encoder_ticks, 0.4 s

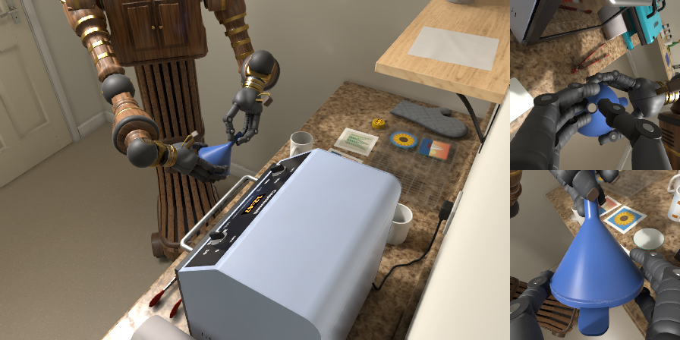R joints 49 -15 46 47 -105 11, 609 101 206, -35 76 -55, 94 28 -20, 109, tips 0 -62 145, 23 51 147, 0 65 145, -23 44 148. L joints 16 13 119 -140 87 -55, 603 174 273, 61 -48 -63, 6 -76 64, 10, tips 0 12 144, 23 -4 143, 0 -16 147, -23 -11 146. Torso joints 931. Camera 1566 33 1000, -74 15 -66, 21 98 -2
2608,1878,2566,2587,856,2174,109,0,-62,145,23,51,147,0,65,145,-23,44,148,2228,2197,3401,457,3040,1421,10,0,12,144,23,-4,143,0,-16,147,-23,-11,146,931

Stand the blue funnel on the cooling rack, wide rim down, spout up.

2608,1878,2566,2587,856,2174,126,0,-78,144,23,75,146,0,73,147,-23,71,148,2227,2197,3402,458,3037,1422,0,0,4,141,23,-6,144,0,-7,144,-23,-3,144,931
